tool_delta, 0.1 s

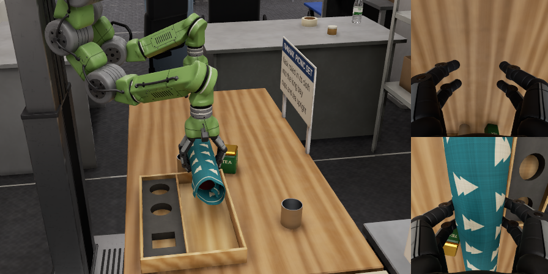R -21 680 1176, 0 100 0, -99 0 -14, 64, tips 18 -40 146, 18 40 146, -18 40 147, -18 -40 146. L -48 680 1721, 0 100 0, 100 0 10, 63, tips 18 39 147, 18 -40 147, -18 -40 147, -18 40 147. Base. Camera 806, -1 45 89, 100 2 0

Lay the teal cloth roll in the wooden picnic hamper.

R500500499500500500485t500530492i500455484m500455484r500543485 L501500500500500500499t500501500i500500500m500500500r500500500 B500493500
